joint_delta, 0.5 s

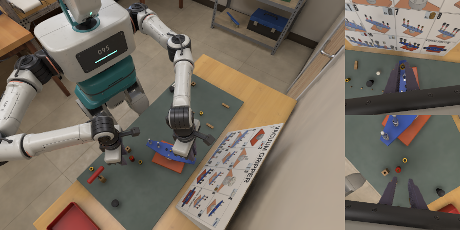R joints 95 43 -93 107 -86 89 8, 440 -180 99, 0 0 -100, 82 -57 0, 32. L joints 96 -4 -93 42 -95 89 -109, 627 24 136, 19 9 -98, 42 -91 -1, 14. Torso joints 336. Base. Camera 774 -196 863, -39 33 -86, 67 74 -2

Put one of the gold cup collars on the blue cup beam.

L488502495506495489505486 B500500500
